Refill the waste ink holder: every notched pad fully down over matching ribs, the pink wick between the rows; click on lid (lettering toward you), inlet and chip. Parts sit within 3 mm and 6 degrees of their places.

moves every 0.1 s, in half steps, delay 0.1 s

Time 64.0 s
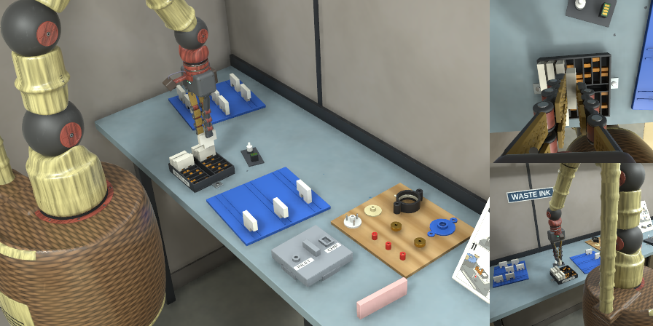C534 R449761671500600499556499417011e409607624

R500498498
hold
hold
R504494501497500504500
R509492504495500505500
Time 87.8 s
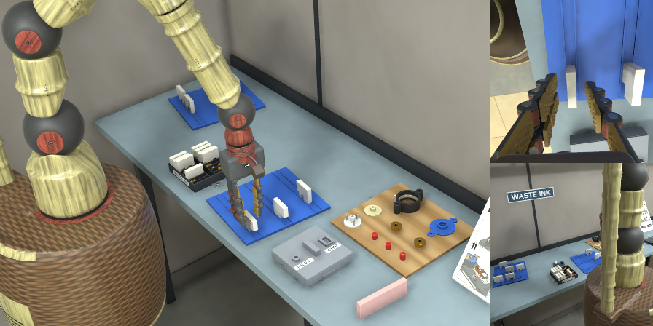C534 R475775598500600500587500549032e428612593

hold
hold
hold
hold
hold
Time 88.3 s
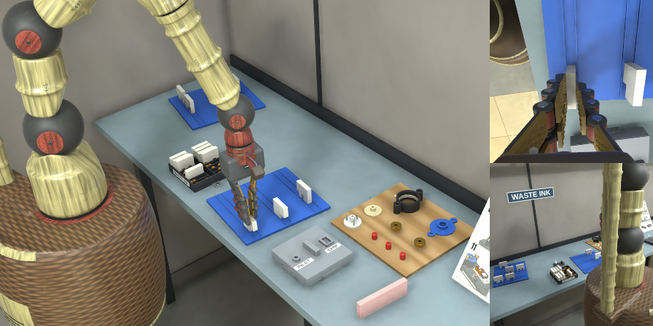C534 R475775598500600500587500549011e429612593

R498478502500502500504
R496456501500504500500
R494430507500514500500
R488420518500528500500
R482426549500546500500
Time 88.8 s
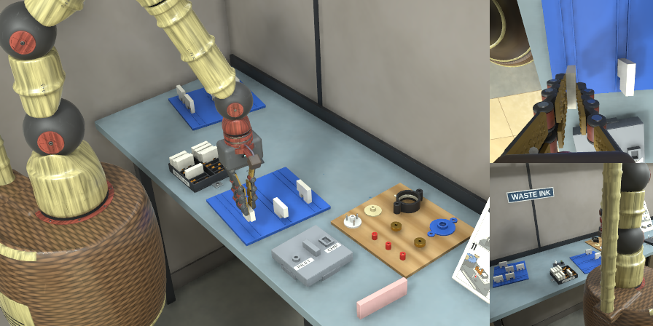C534 R475768599500600500589500545011e422608593

R472446578500556502500
R465470603502562502500
R460486614502562502500
R456496618504562501500
R456498618504562501500
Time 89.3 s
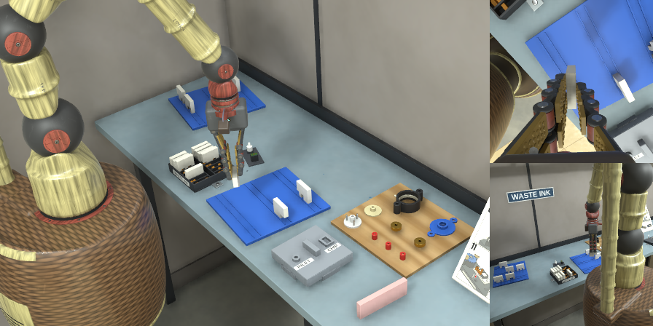C534 R468756621500600499600500495011e411602599

R456498616504564501500
R458496616504564503500
R458498616504562503500
R458502616504562501500
R462508609504560501500
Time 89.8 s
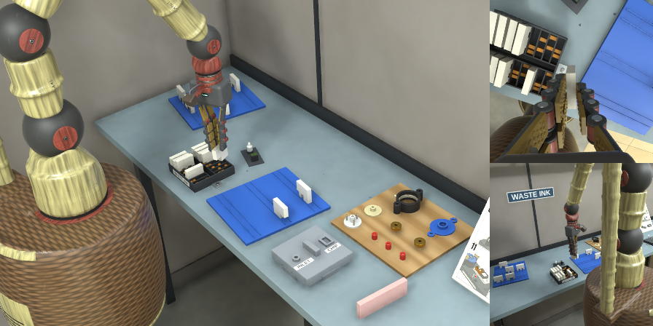C534 R458756650500600499583499444011e408603610

R466514595504556501500
R477522565504542503500
R487528534504526503500
R494520509504512501500
R498506500
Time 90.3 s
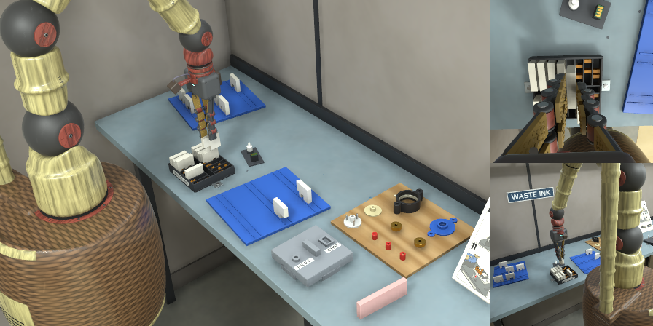C534 R451762668499600500558500418011e410607622

hold
hold
hold
hold
hold
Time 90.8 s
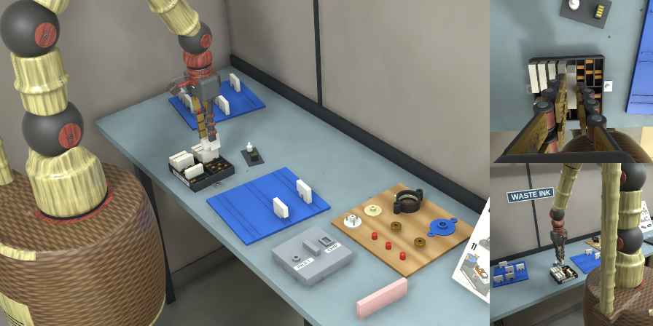C534 R451762668500600500557500418011e410607622

R501498496
hold
R501498496
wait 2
R501510496500500502500
R501524496502500502500
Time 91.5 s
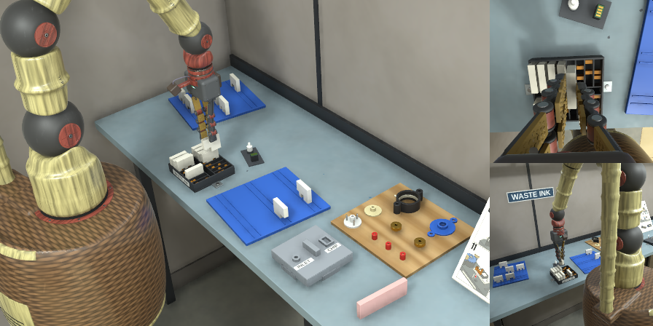C534 R451762668500600500557501418011e410607622

R501532496502500502500
R500528498
R498522498
R498520498
R500516498
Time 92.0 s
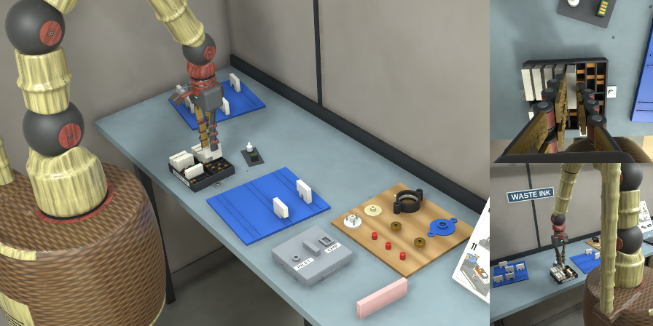C534 R452770667498600501557502418011e414611626

R500514498
R500512498
R498512498
R499516496
R499514496
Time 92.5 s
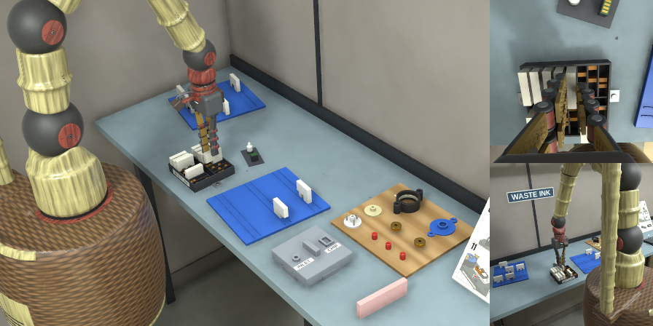C534 R451773668498600501557502418011e416613628

R499512496
hold
hold
R499500496500500500533
R499496496
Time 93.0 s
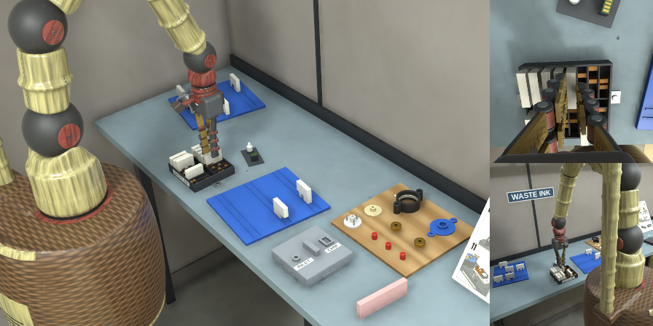C534 R451774668498600501557502418011e417614629

R499494496
R499492496
hold
R500492498
R500492498
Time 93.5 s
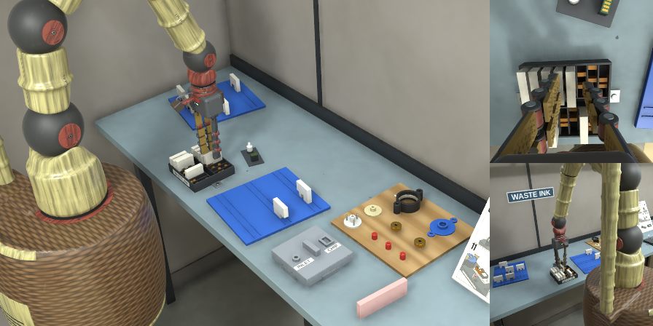C534 R451774667498600501557502418034e416614628

R500492498
R499490496
R500486500500498500500
R500474510500488500500
R503462527498476500500
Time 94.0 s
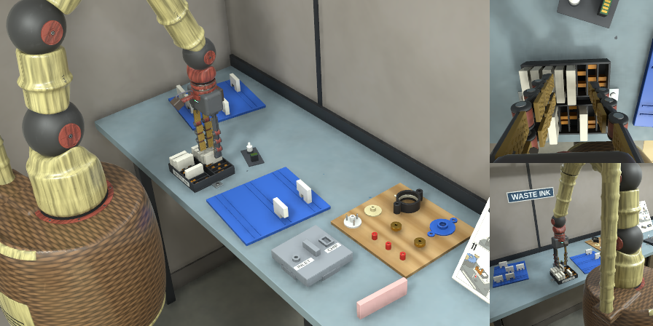C534 R451772667498600501558502418044e415613627

R505462564498458500500
R508472600500442500500
R509486624500432500500
R512492633500430498500
R510496633502430498500
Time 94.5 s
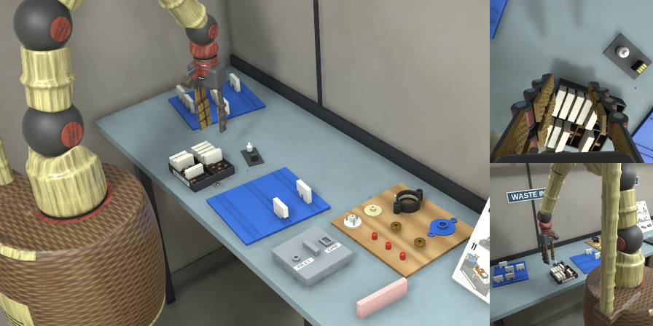C534 R453765690498600499588501452044e414614634

R508496632502430498500
R508496630502430498500
R510496631502430498500
R511500625504430501500
R510508612504434501500
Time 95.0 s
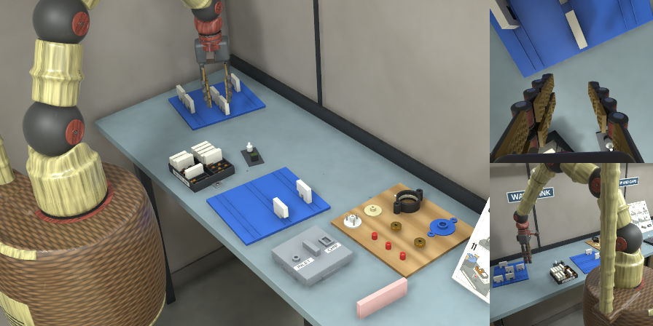C534 R456766724500600499599500512044e416625653

R507518577504450499500
R503522544502470498500
R502514513502486498500
hold
hold
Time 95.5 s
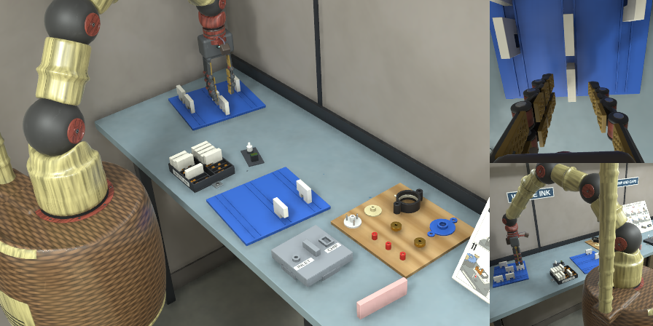C534 R457770739500600499591501542044e418636664

R501496496502502500500
hold
hold
R500508498500500500463
R498520498
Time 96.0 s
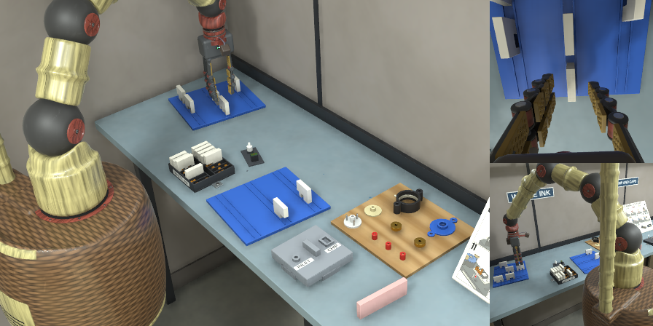C534 R457770739500600500591500542044e418635664

R498526498
R500520498
R500510498
hold
hold
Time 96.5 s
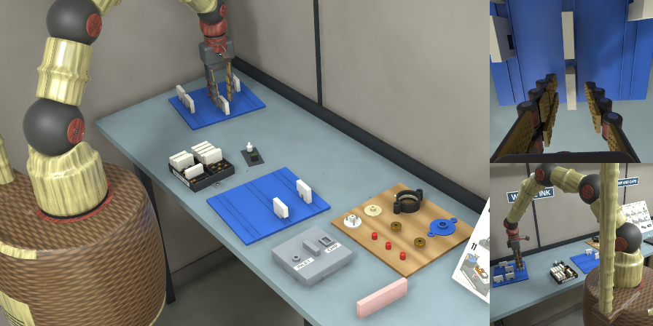C534 R457776739500600500591500542032e419639666

hold
hold
hold
hold
hold
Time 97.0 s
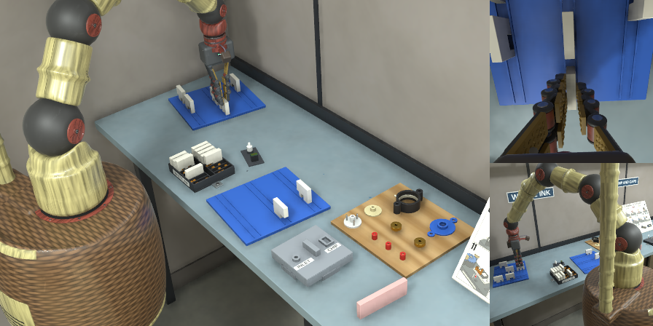C534 R457776739500600500591500542011e419639666

R501496496500502500504
R499494496
hold
hold
hold
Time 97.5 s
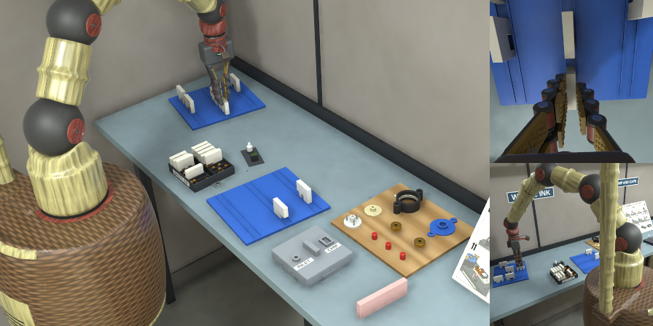C534 R457775739500600500591500541011e419638666

hold
hold
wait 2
R500476498
R499454496502502500500
R500428490502514500500
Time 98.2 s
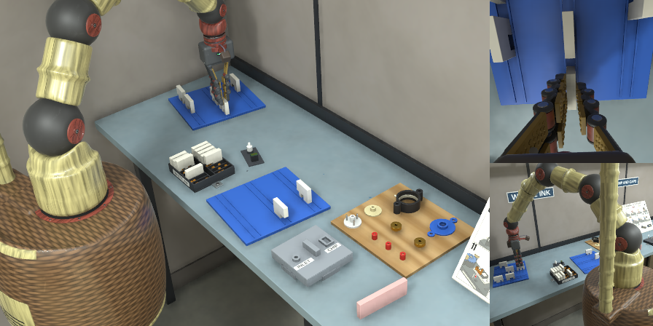C534 R457775738500600499591500541011e419638666

R499420473500528500500
R499426445500542500500
R497446414498552502500
R496470389500558502500
R496484379500560502500
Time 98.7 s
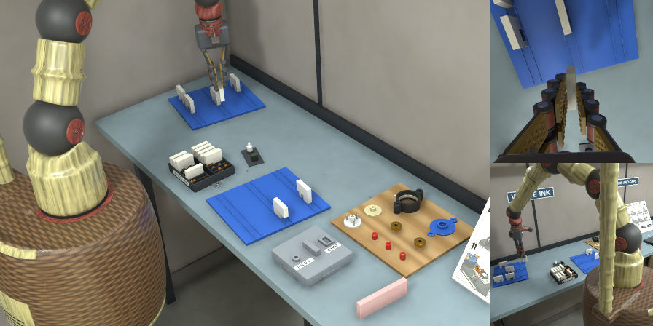C534 R456758729500600501599500516011e416624654

R495496373498560502500
R495498374498558502500
R496498377498558502500
R497498375498558500500
R497498375498558500500
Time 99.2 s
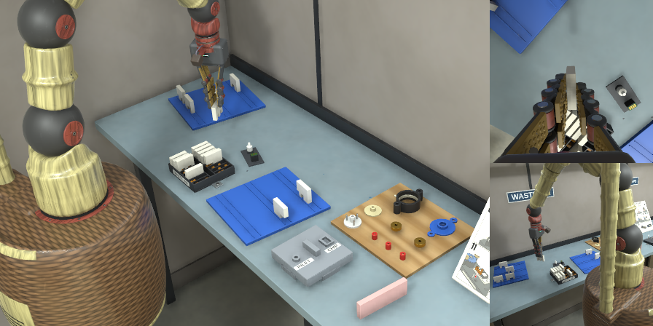C534 R455757698499600501594501465011e413613636

R495500374498558502500
R495506383498556502500
R498514398498552500500
R498522430498538500500
R500524461498522500500
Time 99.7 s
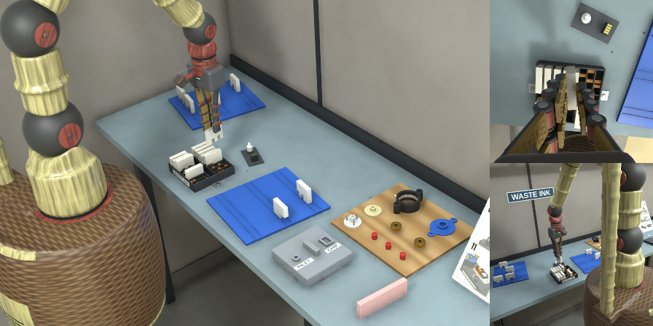C534 R454758669500600501566501424011e410607621

R501516486500510500500
hold
R498498498500500500500
hold
hold
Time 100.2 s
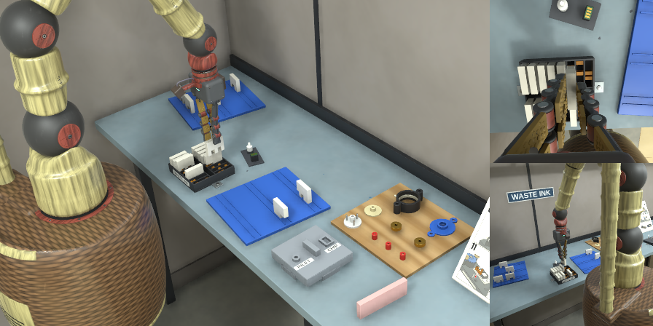C534 R454762664499600500557501418011e411607620

R500512498
R498524498498498500500
R498532498
R500526500
R500524498
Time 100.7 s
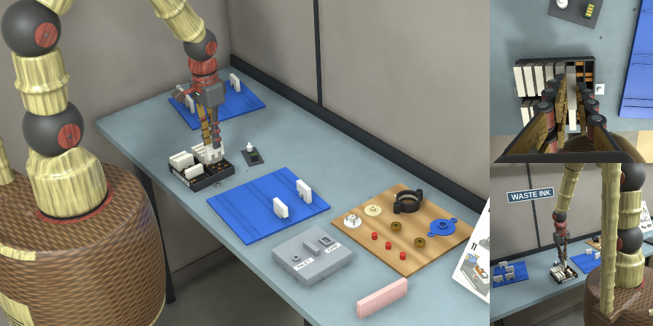C534 R454766664500600499558499419011e413610623

R500520498
R499516496
R499514496
R498512498
R498512498
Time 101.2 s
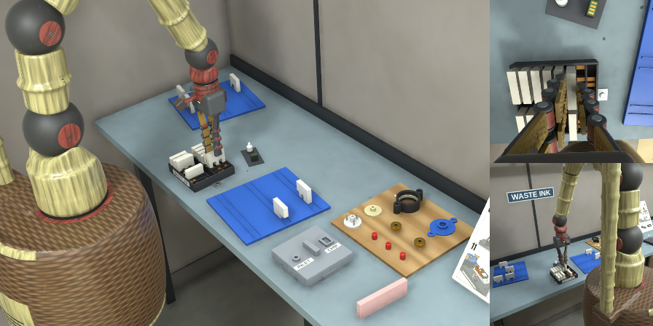C534 R454772664500600499558499418011e416613626

R498514498
R499514496
R499512496
hold
hold
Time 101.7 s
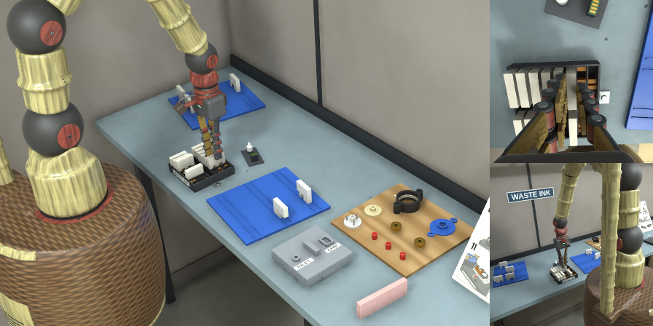C534 R454774664500600500558500419011e417614627

R498500498500500500533
R498496498
R498494498
R499492496
R499490496
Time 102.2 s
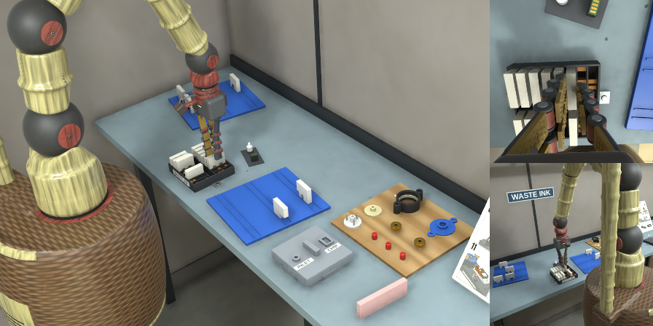C534 R454774664500600500558500419012e417614627

hold
R500492498
R500492498
R500490498
R501486496
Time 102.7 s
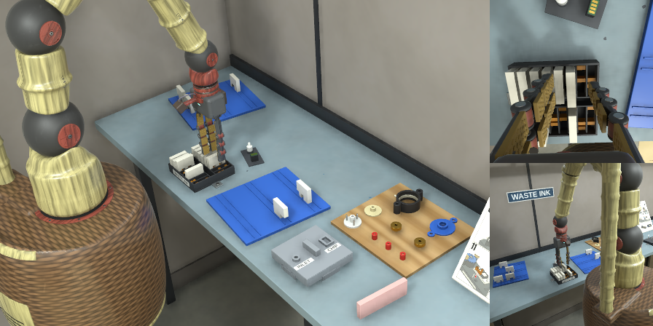C534 R454773664500600500558500419044e416613626

R508474491500492500500
R522462482500478500500
R550464463500456500500
R577472442500438500500
R600486429500428500500
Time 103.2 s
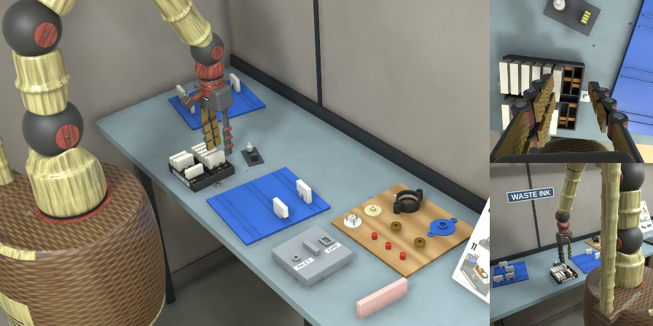C534 R460766660500600500574500432044e415610622

R608492422498426500500
R608498420498426498500
R606498421498424498500
R606498421498424498500
R608498422498424498500
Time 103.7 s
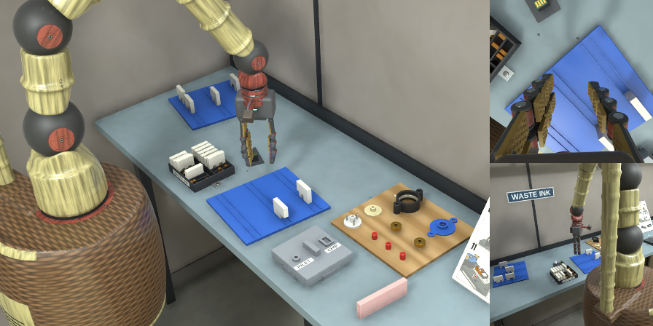C534 R484765643499600500599501484044e428612613

R601504427498426498500
R589510434498430498500
R563518454498446498500
R534522472498466498500
R510516490498484498500
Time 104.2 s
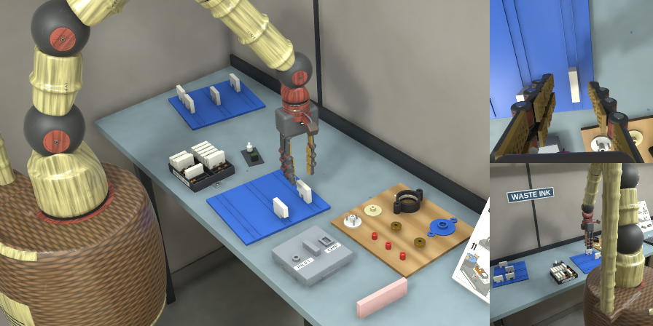C534 R508768626498600501589501545044e442619606

hold
hold
hold
R498498500
hold
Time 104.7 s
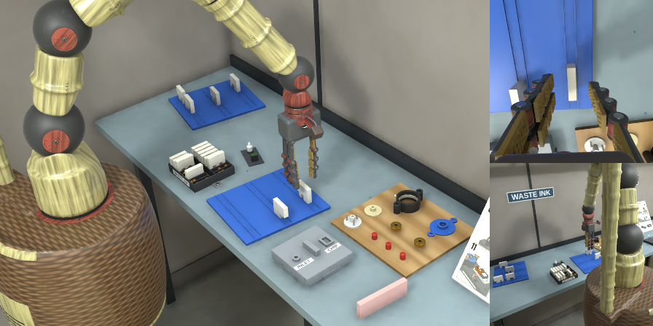C534 R509770625500600500587500549044e444620606

hold
R495498503
hold
hold
hold
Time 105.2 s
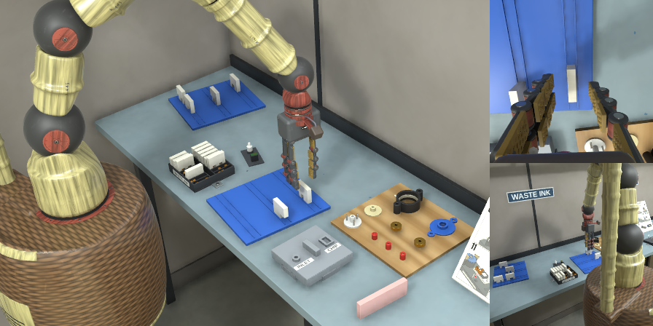C534 R509770625500600500587500549044e444620607

R498508500500500498463
R498518500
R496524499
R498518500
hold
hold
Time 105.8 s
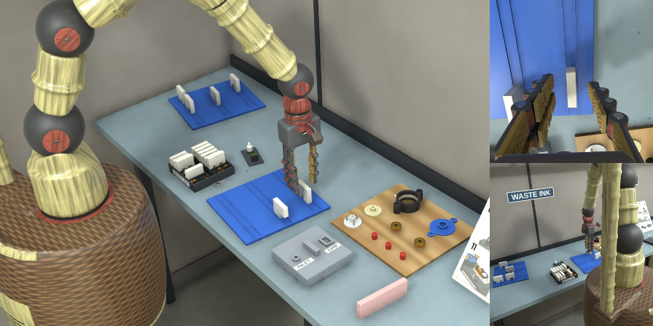C534 R509775625500600500587500549043e446623607

R496496499
hold
hold
hold
hold
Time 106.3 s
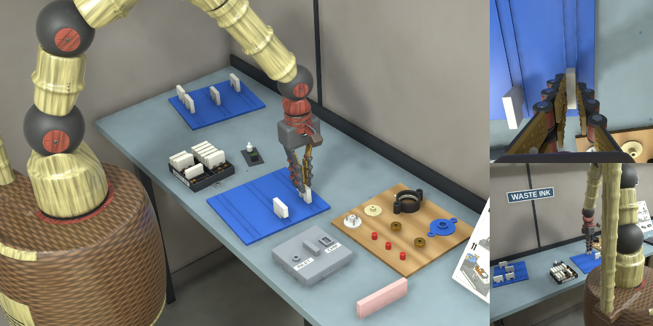C534 R509775625500600500587500549012e446623607

R498476500
R496454501500504500504
R491428504500520500500
R477418514500538500500
R450426533500554500500
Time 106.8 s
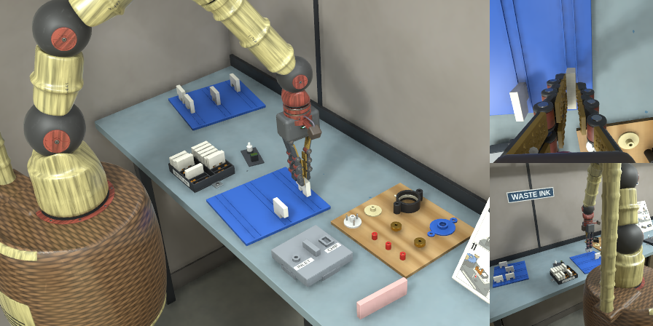C534 R508768626500600500590500544011e442619606

R423448550500564502500
R405472564502570502500
R398486569502572502500
R393496572502572502500
R392500572502570502500
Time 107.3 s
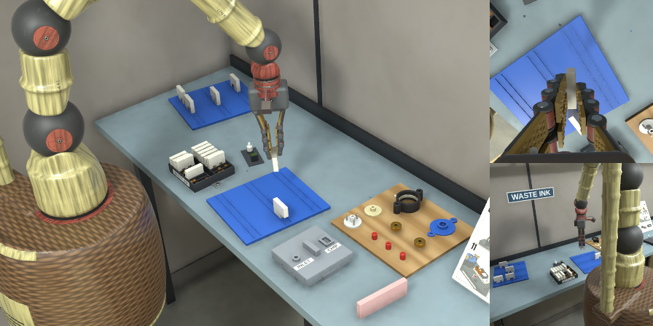C534 R491756638501600500600499491011e426609609

R392500572502570502500
R394500570504570503500
R401506566504570503500
R413514558504566503500
R439524539502550502500
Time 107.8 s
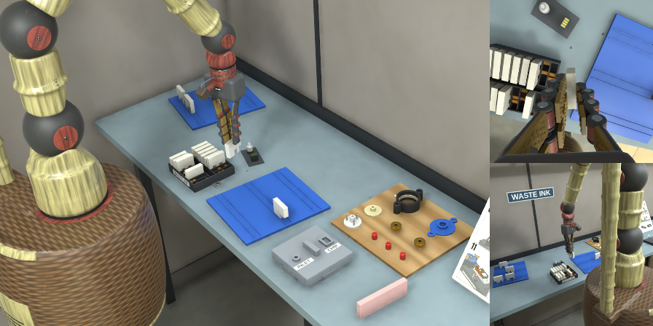C534 R464757656501600500576499435011e413606615

R467526522502530502500
R489520506502514500500
hold
R498498498502500500500
R498496498
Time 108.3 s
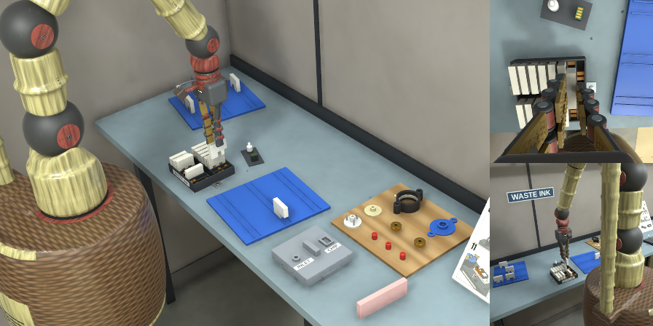C534 R456762662500600500557500418011e411607619

hold
hold
hold
hold
R501496496
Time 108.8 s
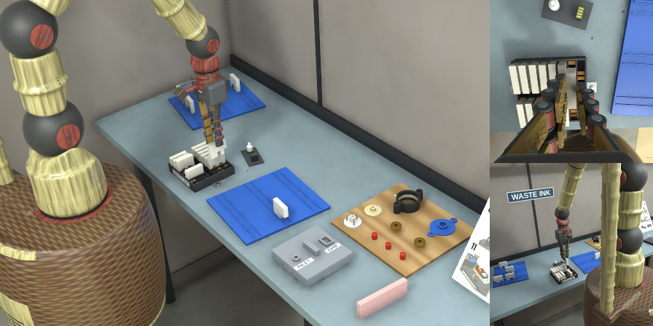C534 R456762662500600500558501418011e412607619

hold
hold
hold
R501512496500500502500
R501524496502500502500
R501532496502500502500
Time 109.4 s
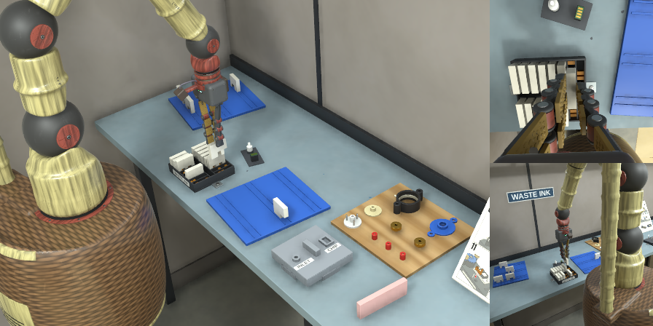C534 R456763661499600500558501418011e412608619

R502526498
R498524498
R498520498
R498516498
R500514498
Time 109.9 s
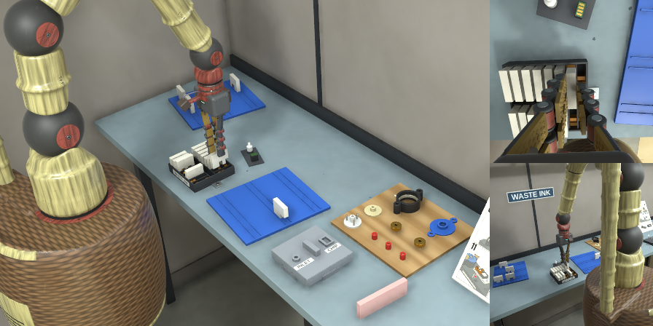C534 R456770661498600501558502418011e417612623

R500512498
R498512498
R499514496
R497514495
R499510496
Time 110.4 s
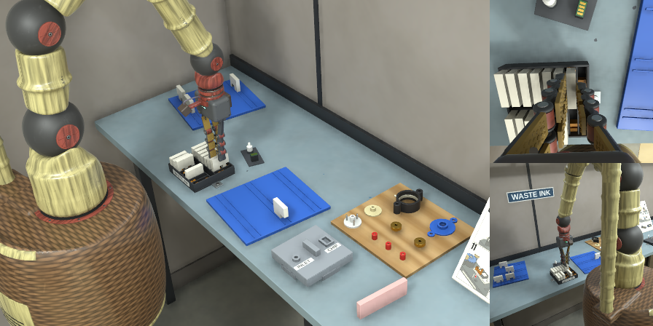C534 R456774661498600501558502418011e418614624

R499506496
hold
hold
R499500496498500500533
R499496496
R499494496
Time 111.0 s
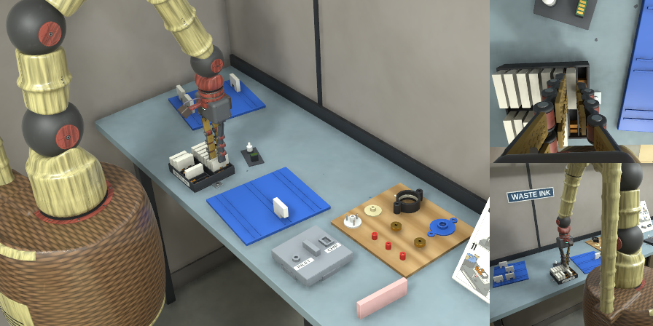C534 R456774661498600501558502418011e419614625

R499492496500500500500
hold
R498492498
hold
R500492498
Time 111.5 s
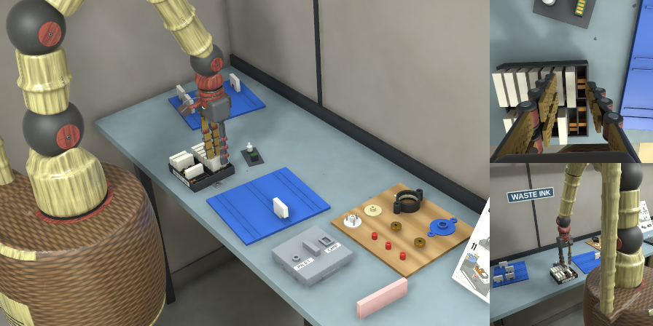C534 R456774661498600501558502418041e418614624

R500490498
R500486500500498500500
R496474507500494500500
R492464519500488500500
R483464552500474500500
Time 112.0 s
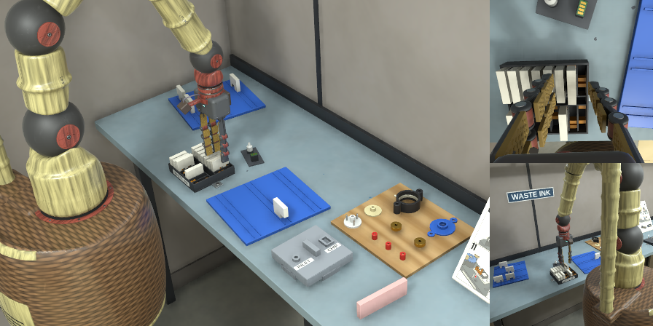C534 R456771662498600500559502419044e417612623

R473472582500458500500
R466484607500450500500
R464492615500446500500
R462496617500446500500
R464496615502446500500
